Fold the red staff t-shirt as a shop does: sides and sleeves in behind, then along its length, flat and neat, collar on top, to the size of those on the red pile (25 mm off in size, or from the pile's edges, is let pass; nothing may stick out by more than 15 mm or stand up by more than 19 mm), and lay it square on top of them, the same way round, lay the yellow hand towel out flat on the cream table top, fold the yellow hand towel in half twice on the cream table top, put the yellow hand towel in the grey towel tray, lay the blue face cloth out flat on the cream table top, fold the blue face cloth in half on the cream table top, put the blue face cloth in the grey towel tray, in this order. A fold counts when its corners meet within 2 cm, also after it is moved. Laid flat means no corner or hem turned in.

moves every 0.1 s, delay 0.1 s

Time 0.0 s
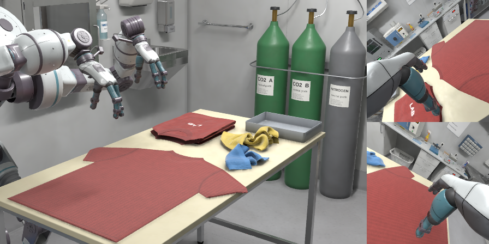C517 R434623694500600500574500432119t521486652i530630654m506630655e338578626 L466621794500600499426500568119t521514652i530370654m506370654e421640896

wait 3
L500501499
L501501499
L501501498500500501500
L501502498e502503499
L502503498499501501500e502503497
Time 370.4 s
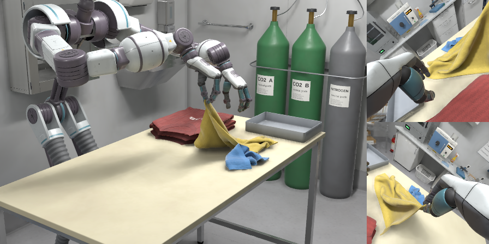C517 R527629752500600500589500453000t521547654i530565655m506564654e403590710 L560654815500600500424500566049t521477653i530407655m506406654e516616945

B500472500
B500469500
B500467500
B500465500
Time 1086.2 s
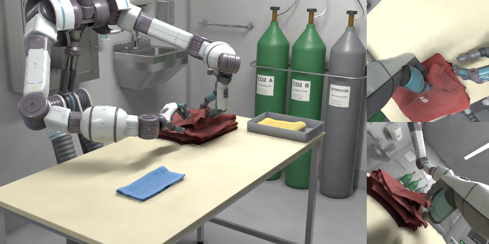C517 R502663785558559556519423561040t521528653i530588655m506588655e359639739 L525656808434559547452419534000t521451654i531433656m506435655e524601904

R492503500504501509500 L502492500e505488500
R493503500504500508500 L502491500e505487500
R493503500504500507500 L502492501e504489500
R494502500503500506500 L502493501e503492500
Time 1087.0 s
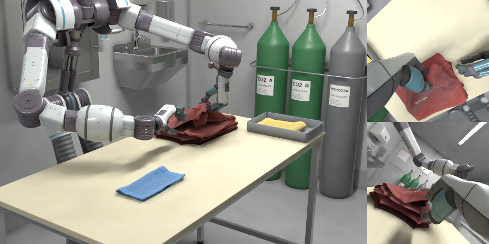C517 R496666785545564562536423553040t521528653i530588655m506588655e355635736 L526650808434559547452419534000t521451654i531433656m506435655e527595904

hold
hold
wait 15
R500500502500500499500m500501500
R501500504499500498500t500496500i500504500m500504500
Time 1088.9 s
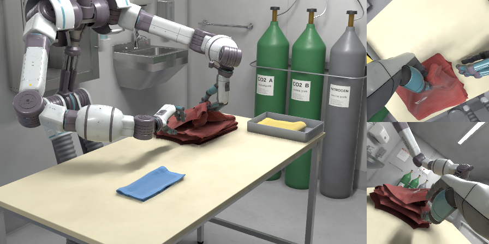C517 R495666785545564562537423553040t521528653i530588655m506588655e355635736 L527650808434559547452419534000t521451654i531433656m506435655e527594904

R501499507498500496500t500493500i500507500m500508500
R502498509497500494500t500490500i500510500m500510500
R502498512496500492500t500489500i500510500m500511500
R502498514496500492500t500491500i500509500m500508500e498506505
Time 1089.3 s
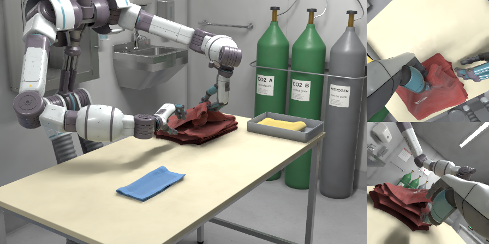C517 R496665788548563561532423555054t521521653i530595655m506596655e355637737 L527650808434559547452419534000t521451654i531433656m506435655e527594904

R502498515496500491500t500494500m500505500e499506505
R502498514496500490500
R502499514496500491500
R502498514495499491500
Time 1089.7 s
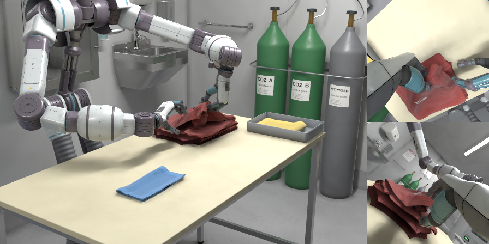C517 R497664794557560557522423559071t521512653i530604655m506604655e354640740 L527650808434559547452419534000t521451654i531433656m506435655e527594904

R502497513496499492500
R502499511497500493500
R501500508498500495500
R501499505499500497500
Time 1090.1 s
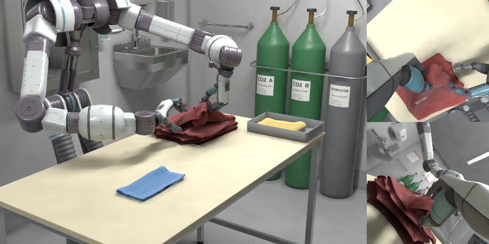C517 R499663799564556553512424564072t521512653i530604655m506604655e354643744 L527650808434559547452419534000t521451654i531433656m506435655e527594904

R502499504
R503500504
R504500505
R505500507e505499500
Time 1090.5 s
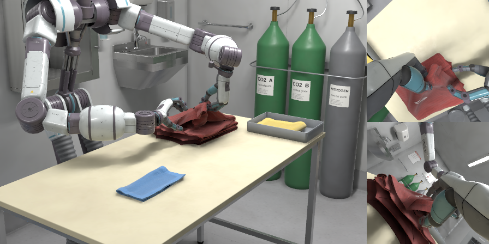C517 R499663801565554553510425565072t521512653i530604655m506604655e354645745 L527650808434559547452419534000t521451654i531433656m506435655e527594904

R506501508
R506500508
R506501510
R507500510
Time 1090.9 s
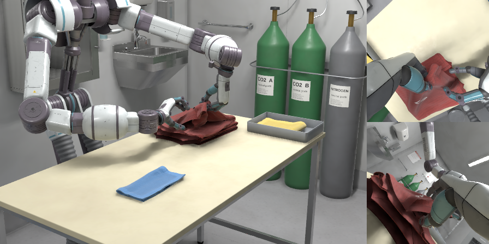C517 R502663804565554553510425565072t521512653i530604655m506604655e357645746 L527650808434559547452419534000t521451654i531433656m506435655e526594904

R507500510
R506500510
R506500509
R506500508e507500500
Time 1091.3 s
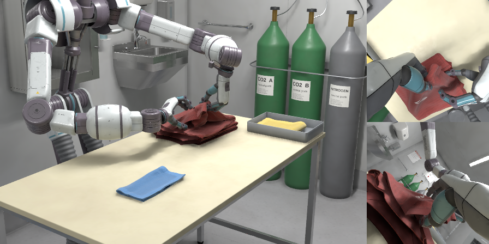C517 R505663809565554553510425565072t521512653i530604655m506604655e360646747 L527650808434559547452419534000t521451654i531433656m506435655e527594904

R506500508
R505500508
R504500506
R503500504
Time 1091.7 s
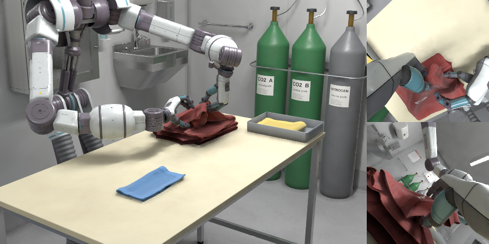C517 R507663812565554553510425565072t521512653i530604655m506604655e363647748 L527650808434559547452419534000t521451654i531433656m506435655e527594904

R502500502
hold
R500500500
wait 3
R499500499 L499499501
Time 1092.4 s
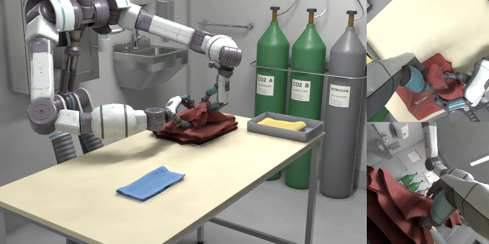C517 R508663814565554553510425565072t521512653i530604655m506604655e364647749 L527650808434559547452419534000t521451654i531433656m506435655e527594904

R498501498 L499497501
R497501498 L498495502
R497501497 L498494502
R497501497 L498494503e502493503
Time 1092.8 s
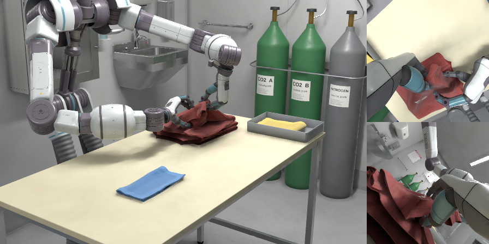C517 R507664813565554553510425565072t521512653i530604655m506604655e363647749 L526648809434559547452419534000t521451654i531433656m506435655e527594905

R497501497 L497493503e503490503
R498501498 L497493503e504488503
R498501498 L497494503e504489503
L498494503
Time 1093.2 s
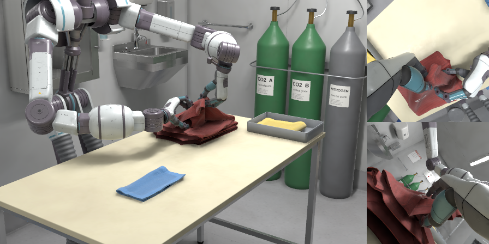C517 R506664812565554553510425565072t521512653i530604655m506604655e362647748 L525646810434559547452419534000t521451654i531433656m506435655e528590907

L499493502500500500500
L498495502
L498496501
hold
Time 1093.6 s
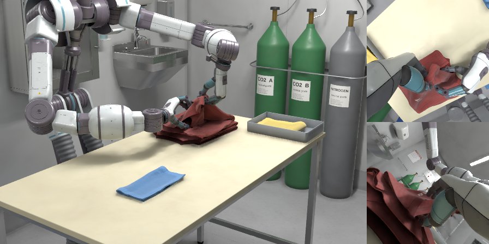C517 R506664811565554553510425565072t521512653i530604655m506604655e361647748 L524643811434559547452419534000t521451654i531433656m506435655e529588908

hold
L500500500
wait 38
R500499501t500498500i500501500m500502500
R499498501500500499500t500495500i500505500m500505500
R499497501t500492500i500508500m500508500
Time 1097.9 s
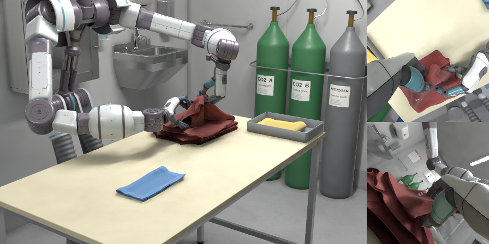C517 R506664812565554553510425565074t521511653i530605655m506605655e361647748 L524643811434559547452419534000t521451654i531433656m506435655e529588908

R500497502501499499500t500490500i500510500m500510500
R500497502t500489500i500511500m500511500
R500498502t500489500i500511500m500511500
R500497501501499499500t500489499i500509500m500511500
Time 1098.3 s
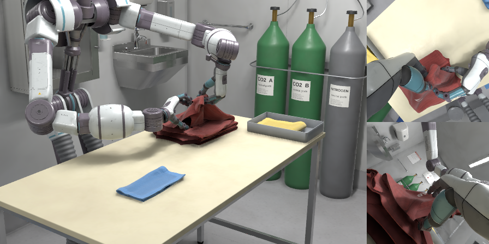C517 R506662812565553554509424564100t521498654i530618655m506618655e361648749 L524643811434559547452419534000t521451654i531433656m506435655e529588908

R500497501
R500498502i500503499
R500497502501500499500
R499497502
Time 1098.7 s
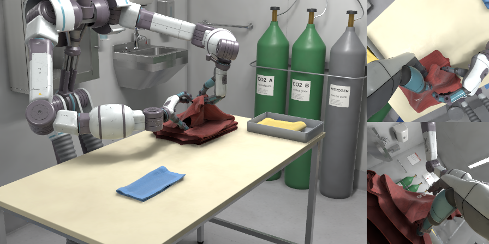C517 R506661813565552555507423564117t521489653i530626655m506627655e362648749 L524643811434559547452419534000t521451654i531433656m506435655e529588908

R499498501
R500497501501499499500
R500497501
R500498502
